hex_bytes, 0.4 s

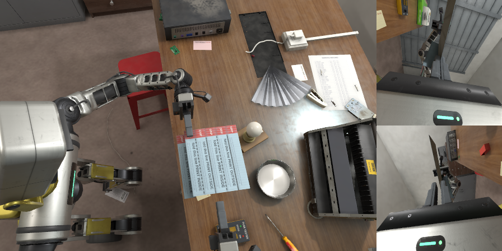R 99 764 42, -12 0 99, 0 100 0, 10. L 10 761 267, 13 0 -99, 1 -100 0, 0. Camera 1001, 1 93 36, 100 -1 0

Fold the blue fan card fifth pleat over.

87D7D09317FE7A27FAE8B800800800800800800FF5
